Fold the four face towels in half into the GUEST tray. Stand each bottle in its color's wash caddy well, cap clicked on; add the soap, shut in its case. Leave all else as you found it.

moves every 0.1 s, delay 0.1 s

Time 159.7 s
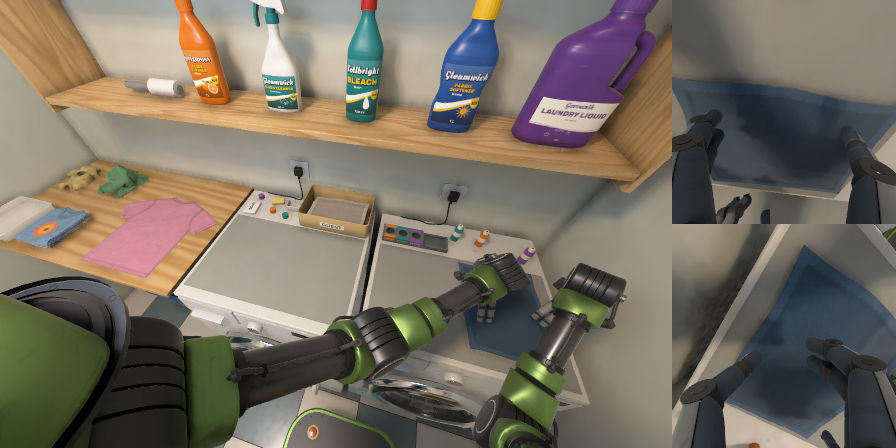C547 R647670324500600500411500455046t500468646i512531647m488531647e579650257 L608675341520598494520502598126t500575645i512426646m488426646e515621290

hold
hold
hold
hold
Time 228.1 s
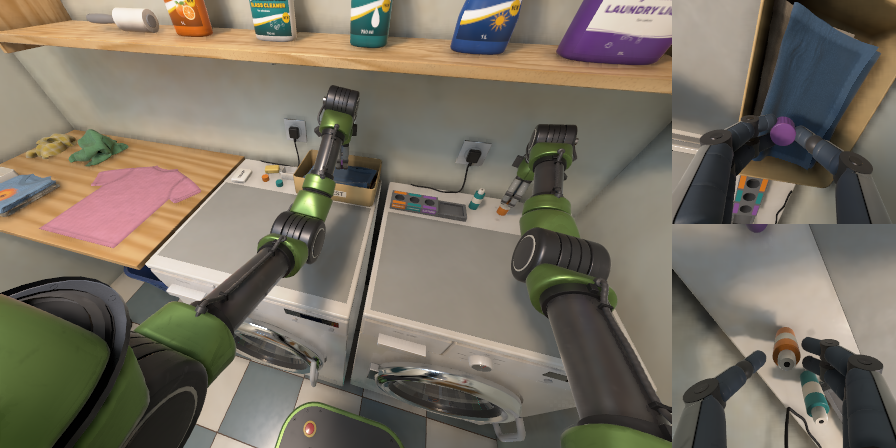C546 R641627401500600499435499424039t500472645i512527646m488527646e595585310 L506612428500600506506494600016t500518645i512484646m488485646e479601337

hold
hold
hold
Rt500505500i500495500m500495500
hold
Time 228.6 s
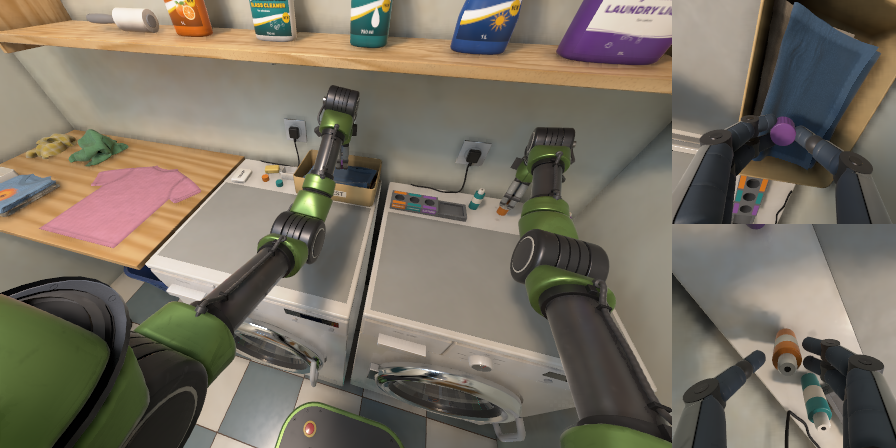C546 R641629401500600499435499424040t500471645i512528646m488528646e595586310 L506612428500600506506494600016t500518645i512484646m488485646e479601337

hold
Rt500505500i500495500m500496500
Rt500505500i500495500m500496500
Rm500496500
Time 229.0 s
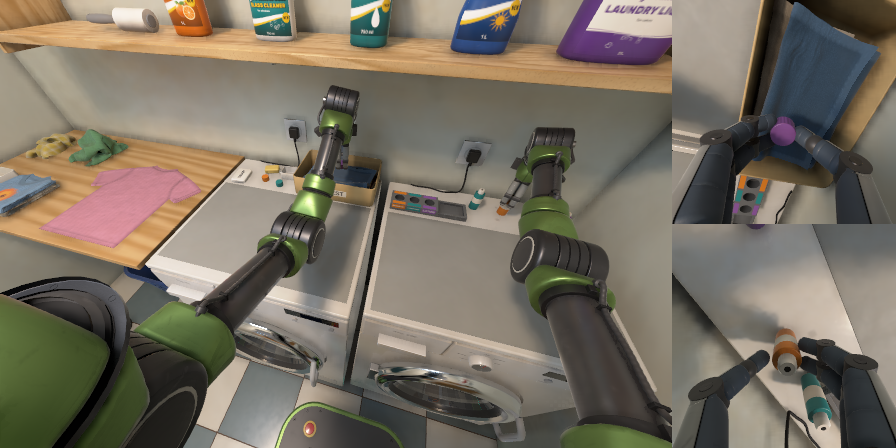C546 R641629401500600499435499424028t500477645i512522646m488523646e595586310 L506612428500600506506494600016t500518645i512484646m488485646e479601337

Rt500505500i500495500m500496500
Rt500499500i500501500m500496500
Rm500495500
Rt500503499i500497499m500499500
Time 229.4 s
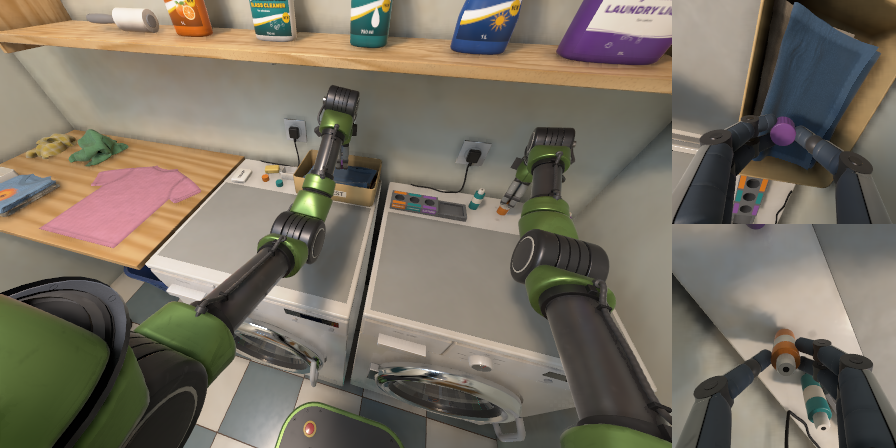C546 R641628401500600499435499424024t500479646i512521647m488520647e595586310 L506612428500600506506494600016t500518645i512484646m488485646e479601337

Rt500508498i500494499m500498499
Rt500508498i500495499m500499499
Rt500505499
Rt500505499m500497499
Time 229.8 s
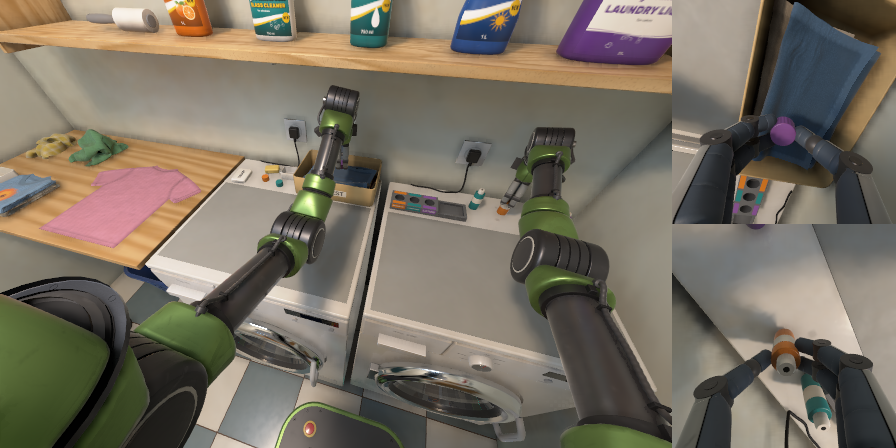C546 R641628401500600499435499424022t500480645i512520647m488519647e595586310 L506612428500600506506494600016t500518645i512484646m488485646e479601337

Rt500506498i500494498m500496498
hold
Rm500496499
hold
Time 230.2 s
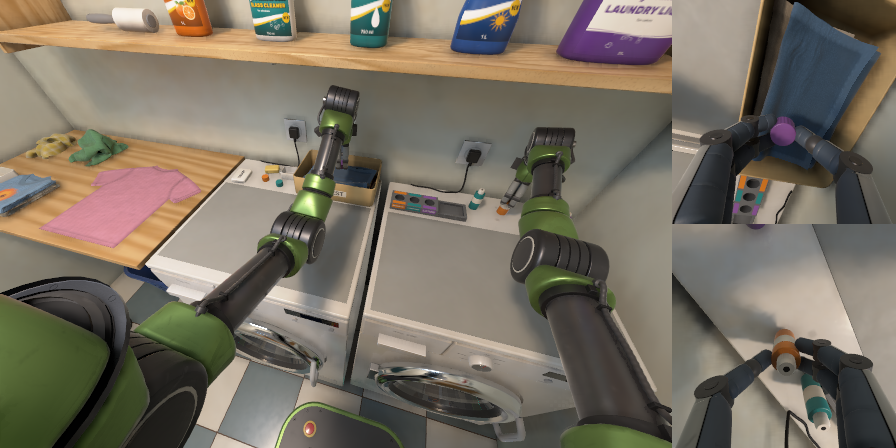C546 R641629401500600499435499424022t500480645i512520647m488519646e595586310 L506612428500600506506494600016t500518645i512484646m488485646e479601337

hold
Rt500506498m500495499
R497499497
Rt500507498
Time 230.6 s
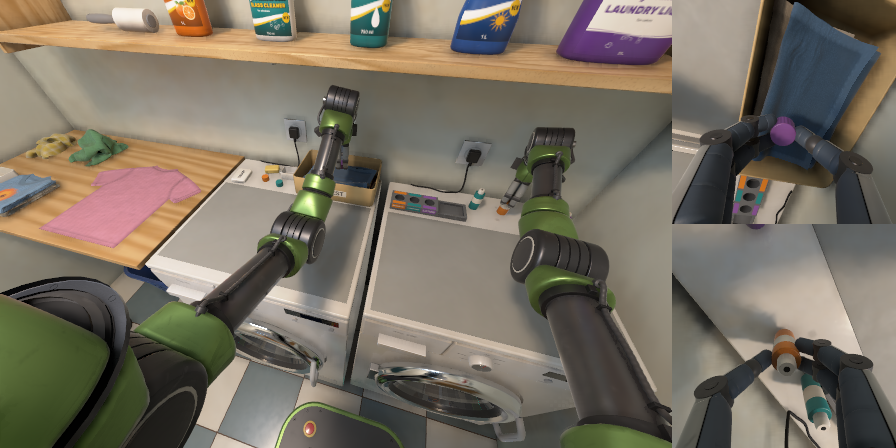C546 R641628401500600499435499424022t500480645i512520647m488519646e595586310 L506612428500600506506494600016t500518645i512484646m488485646e479601337

Ri500493498
hold
hold
R499498498m500495498
R499496498
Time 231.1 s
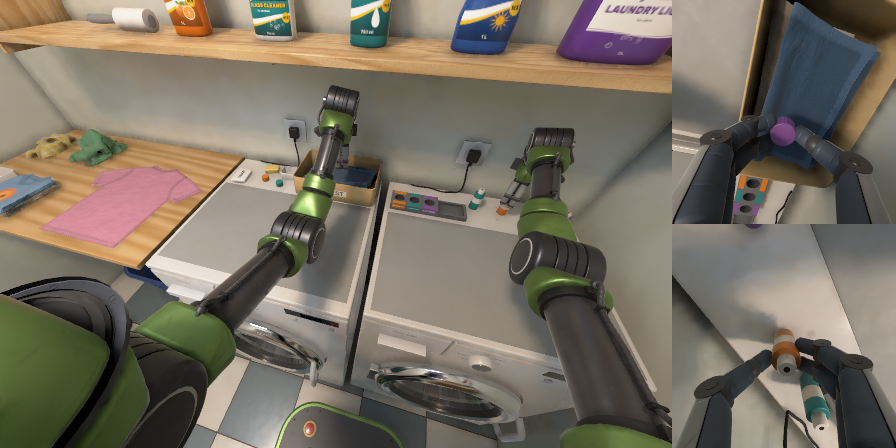C546 R641629401500600499435499424022t500481645i512520647m488519646e594587309 L506612428500600506506494600016t500518645i512484646m488485646e479601337

R499494498t500508497
R498492498
R498491497i500492498
R498491497
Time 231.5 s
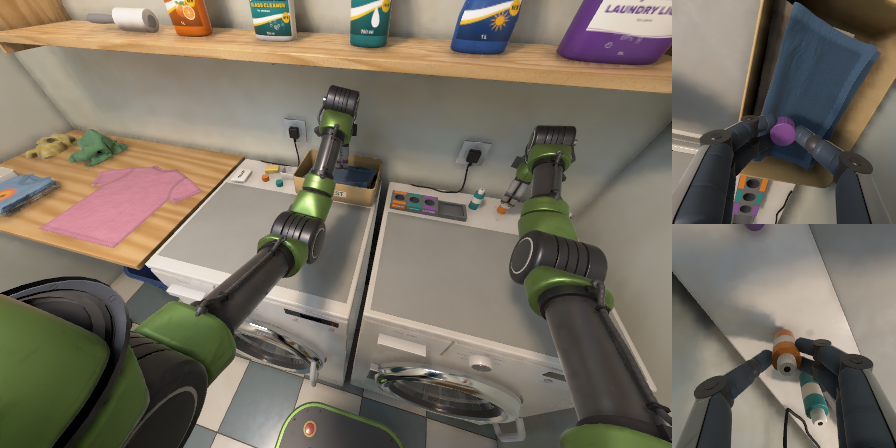C546 R640627401500600499435499424022t500481645i512520647m488519646e594587310 L506612428500600506506494600016t500518645i512484646m488485646e479601337

R497490497
R497489496
R496488496
R495489495
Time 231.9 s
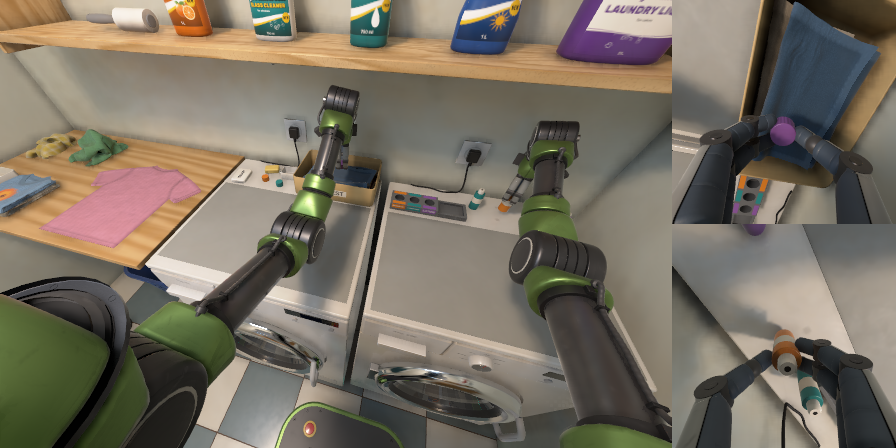C546 R640623400500600499435499424022t500481645i512520647m488519646e594587310 L506612428500600506506494600016t500518645i512484646m488485646e479601337

R493489494500499500500
R491490493500498500500
R485490492500497500500
R479491491500497500500
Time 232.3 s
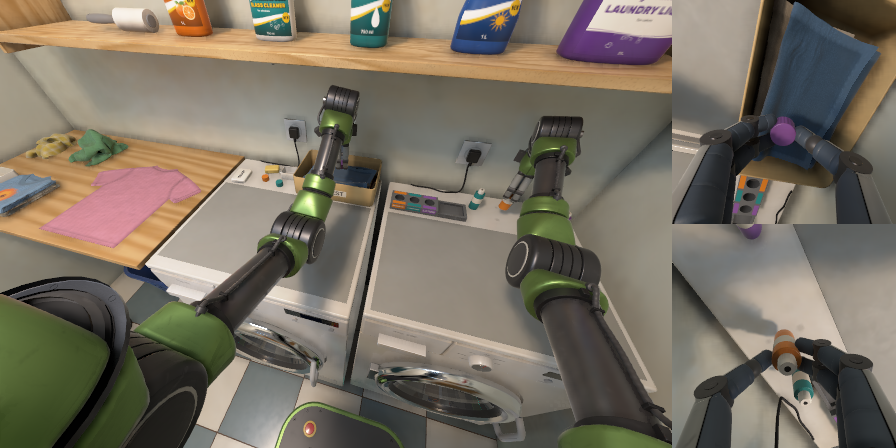C546 R637620398500600499437499422022t500481645i512520647m488519646e593590309 L506612428500600506506494600016t500518645i512484646m488485646e479601337

R473491490500497500500
R469492490500497500500
R466493492500497500500
R465494494500497500500
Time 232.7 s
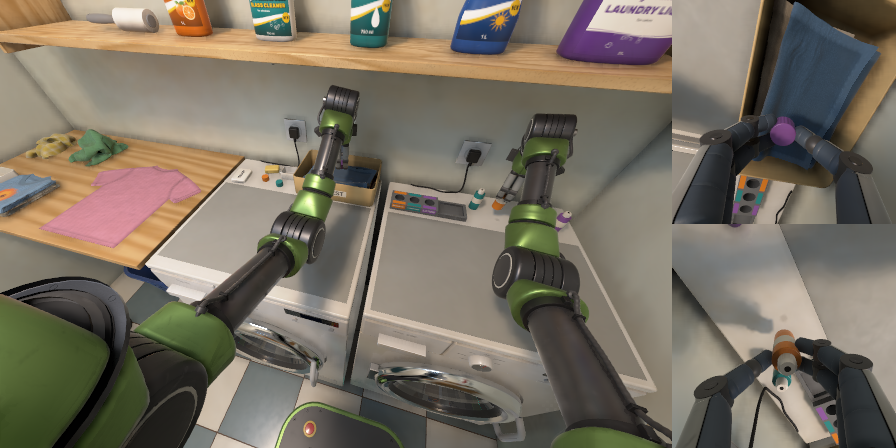C546 R629618396500600500439500420022t500481645i512520647m488519646e590596308 L506612428500600506506494600016t500518645i512484646m488485646e479601337

R465496498500496500500
R465497502499496500500
R463498506499496500500
R460498509499496500500
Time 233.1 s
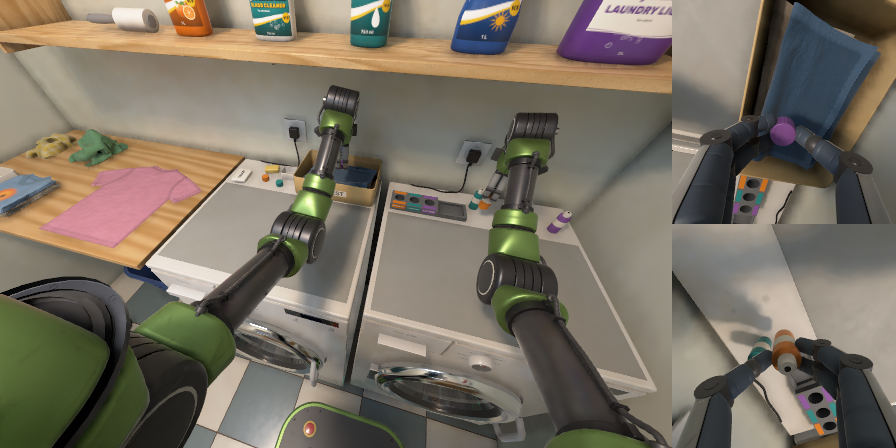C546 R617617396500600499443500418022t500481645i512520647m488519646e584601308 L506612428500600506506494600016t500518645i512484646m488485646e480601337

R456499511500496501500
R454499512500496501500
R451499513500495500500 Lt500481492i500518492m500515494
R448499513499495500500
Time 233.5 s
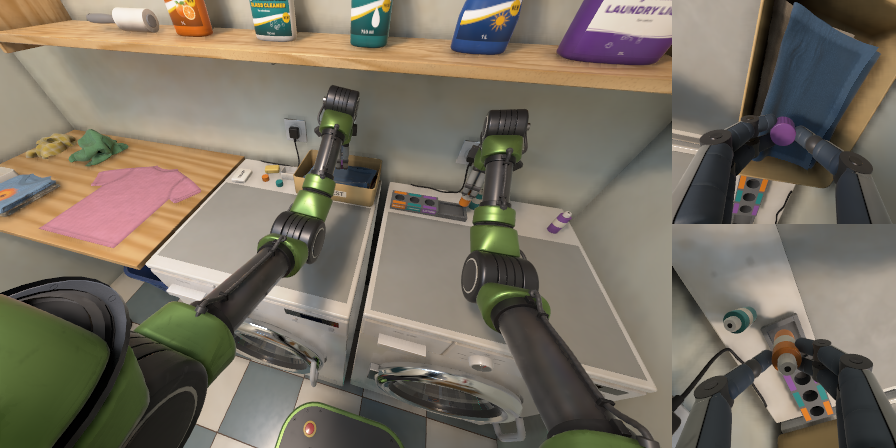C546 R600617400500600499448499415022t500481645i512520647m488519646e575601311 L506612428500600506506494600016t500518645i512484646m488485646e480601337

R446499514499495500500
R446499514500496500500
R448499513500496500500
R450500513500496501500t500507498i500491497m500494498
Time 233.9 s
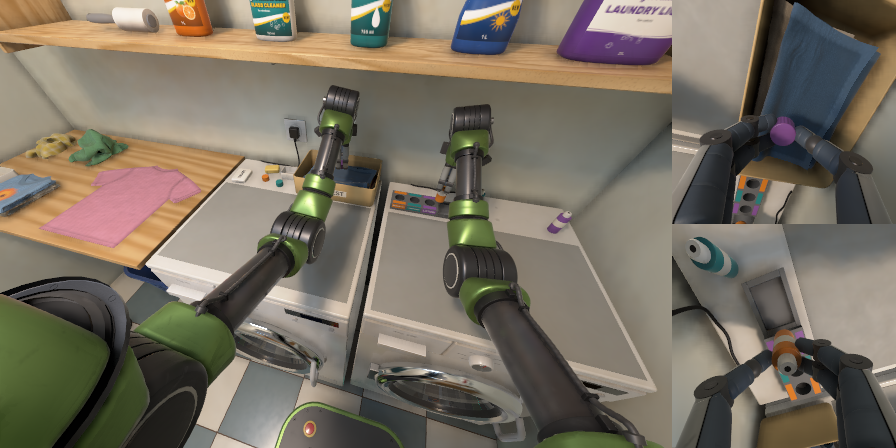C546 R584617405500600498452498412022t500481645i512520647m488519646e568599313 L506612428500600506506494600016t500518645i512484646m488485646e480601337

R453500512500496501500
R456500511500496501500
R461499509500495500500
R466499508500495500500
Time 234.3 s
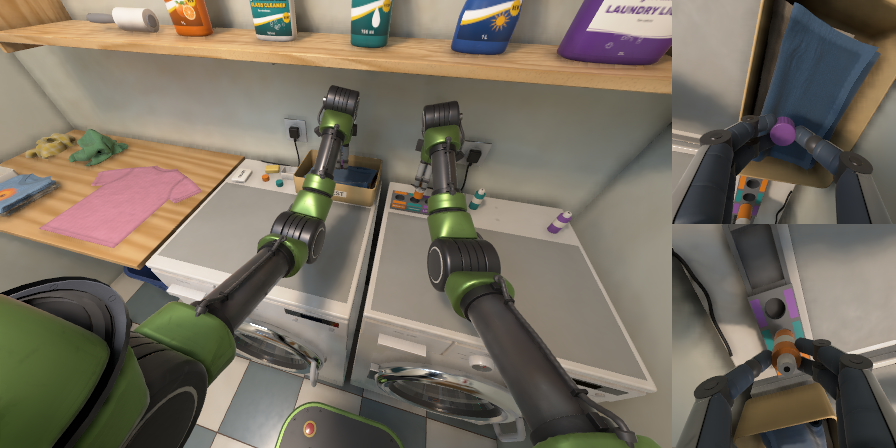C546 R568617410499600498456498410022t500481645i512520646m488519646e560595315 L506612428500600506506494600016t500518645i512484646m488485646e480601337

R473500505500496500500
R480500504500497501500
R486501502
R490502501
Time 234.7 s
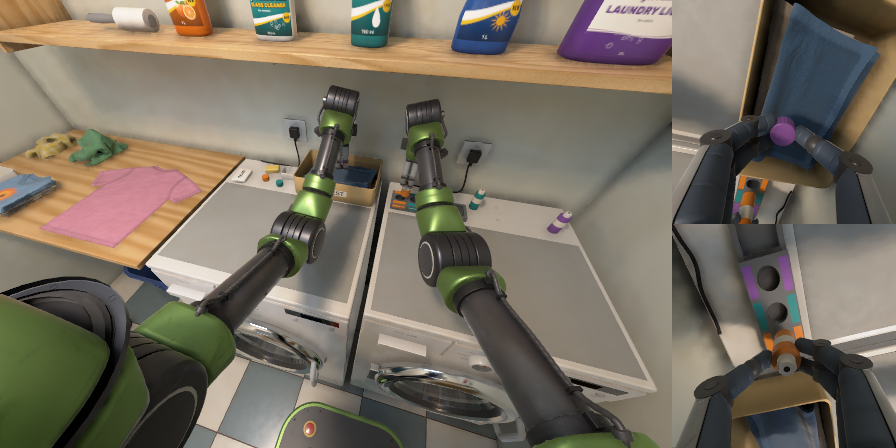C546 R558618412499600497461497408022t500481645i512520646m488519646e554592316 L506612428500600506506494600016t500518645i512484646m488485646e480601337

R492502500
R494502500
R496502500
R497502500
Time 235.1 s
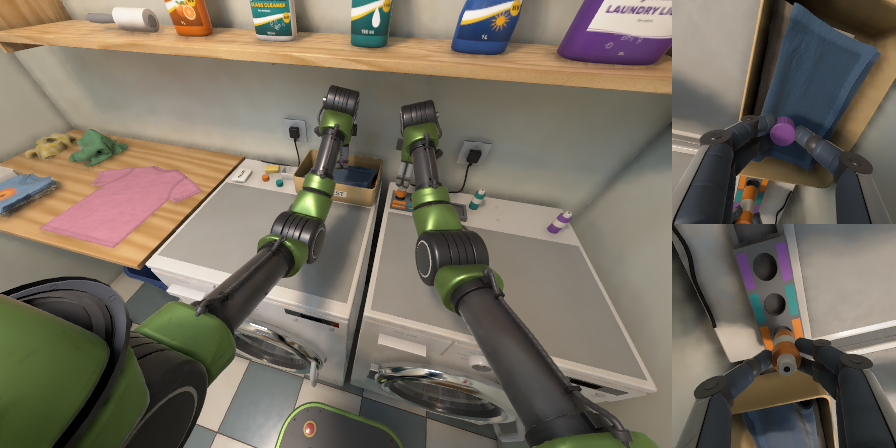C546 R556619413499600497461497408022t500481645i512520646m488519646e553591316 L506612428500600506506494600016t500518645i512484646m488485646e480601337

hold
R499501499
hold
hold
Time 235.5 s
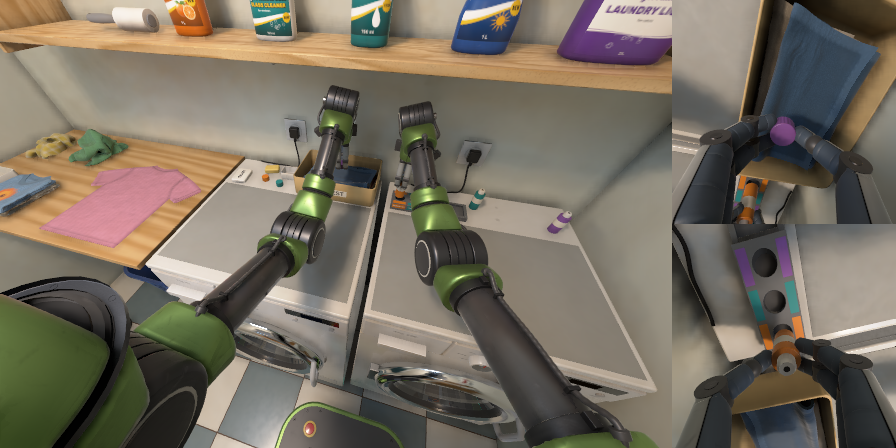C546 R555619413499600497461497408022t500481645i512520646m488519646e553591316 L506612428500600506506494600016t500518645i512484646m488485646e480601337

R500499498500500499500
hold
R501500498
R502501498
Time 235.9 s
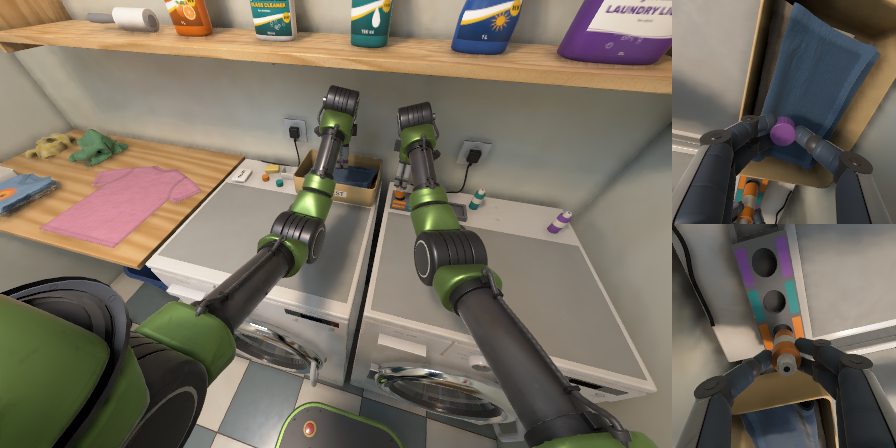C546 R555620413500600497461497408022t500481645i512520646m488519646e552591316 L506612428500600506506494600016t500518645i512484646m488485646e480601337

R503502499
R504502499
R503502499
hold
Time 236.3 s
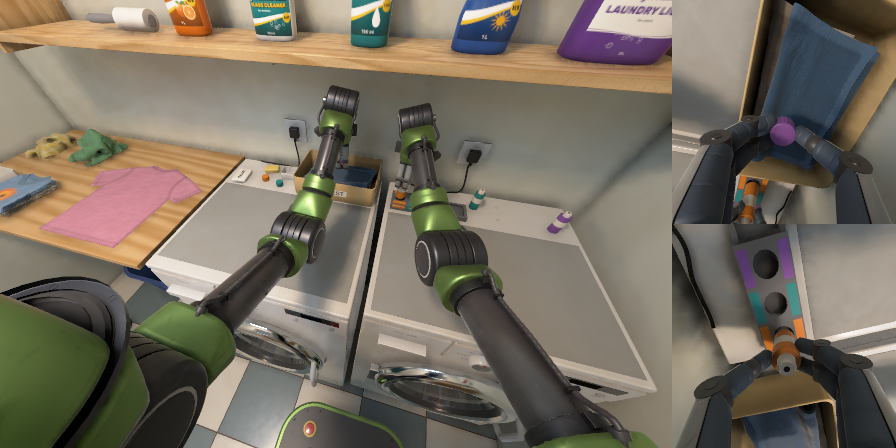C546 R556621413500600497461497408022t500481645i512520646m488519646e553591316 L506612428500600506506494600016t500518645i512484646m488485646e480601337

R500500498
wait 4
R501499498
hold
hold
R501500499
R501502499
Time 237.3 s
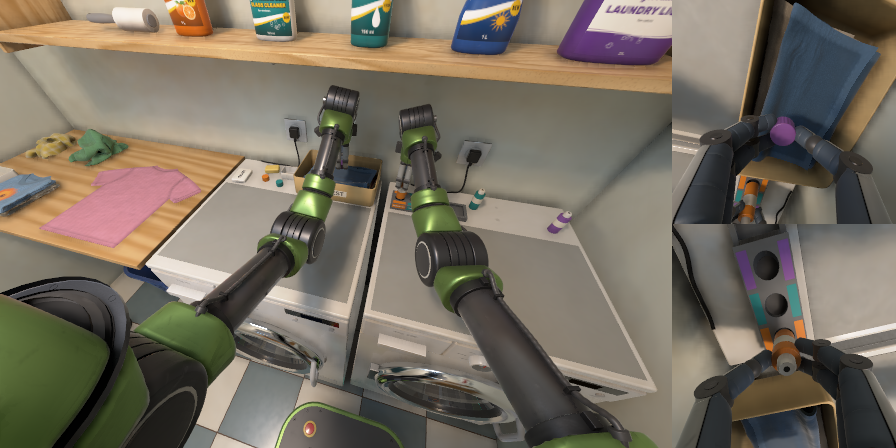C546 R556621413500600497461497408022t500481645i512520646m488519646e553592316 L506612428500600506506494600016t500518645i512484646m488485646e480601337

R500504499
R500505498
R500506498
R500506498
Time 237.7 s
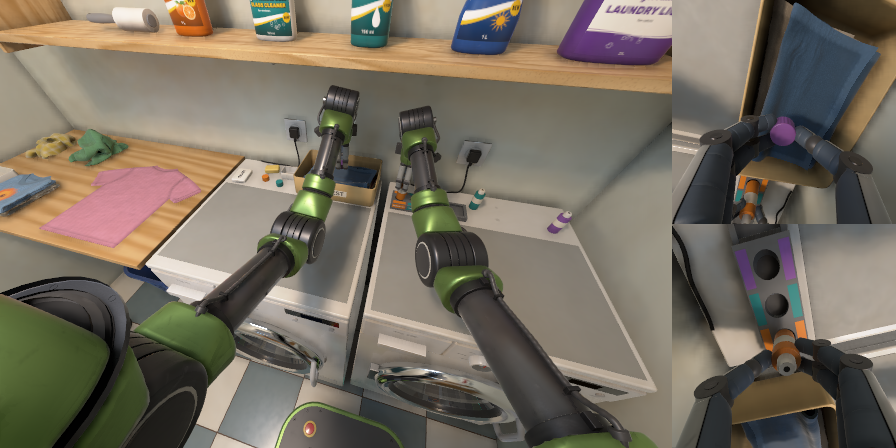C546 R556622413500600497461497408022t500481645i512520646m488519646e553592316 L506612428500600506506494600016t500518645i512484646m488485646e480601337

R500507498
R500506499
R500505499
R500503499
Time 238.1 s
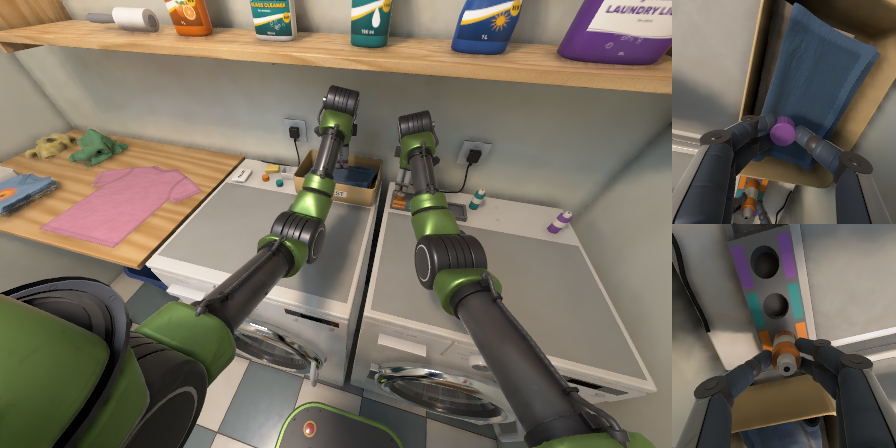C546 R556625413500600497461497408022t500481645i512520646m488519646e553594315 L506612428500600506506494600016t500518645i512484646m488485646e480601337

R500502498
hold
hold
hold
